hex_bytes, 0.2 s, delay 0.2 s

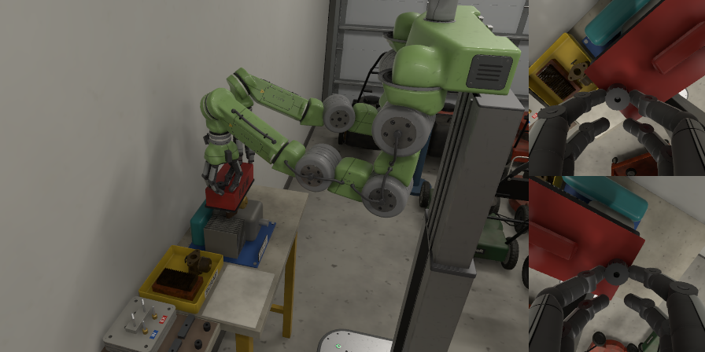R -65 639 1182, 0 100 0, -21 0 98, 21, tips 19 -18 147, 18 19 147, -18 16 146, -18 -17 146. L -117 640 1008, 0 100 0, 83 0 56, 22, tips 18 19 147, 18 -18 148, -18 -16 147, -18 16 147. Base. Camera 1771, 0 51 86, 100 0 0

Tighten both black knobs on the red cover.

81379C8067EF806D88F717FE89F7AA80071379080072078D8008E778D81179E80C8007F6D8AF8E8017BB7D380085E7C38008557CF8007997C6800800800
